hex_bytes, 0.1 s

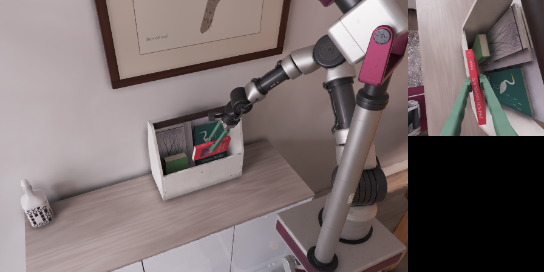R 31 921 1043, -39 91 13, -39 -29 87, 14. Camera 1178, 0 64 77, 100 0 0

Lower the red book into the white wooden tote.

7958438C6833806809FCA
